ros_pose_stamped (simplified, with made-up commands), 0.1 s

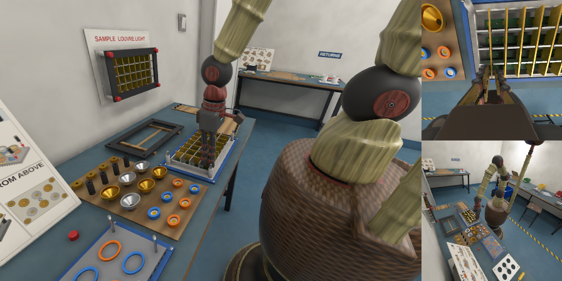R 386 82 46, 0 1 -100, 16 -99 -1, 13. Base. Camera 149 530 412, 41 -76 -50, -86 -50 7
pose: {position: {x: 0.3864, y: 0.0822, z: 0.0461}, orientation: {x: -0.997, y: -0.078, z: 0.000, w: 0.004}}
gripper: {position: 0.0134}
base: {forward: 0.0000, left: 0.0000, turn_left: 0.000}

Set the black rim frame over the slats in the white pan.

pose: {position: {x: 0.3866, y: 0.0822, z: 0.0468}, orientation: {x: -0.997, y: -0.078, z: 0.000, w: 0.004}}
gripper: {position: 0.0149}
base: {forward: 0.0002, left: 0.0000, turn_left: 0.000}
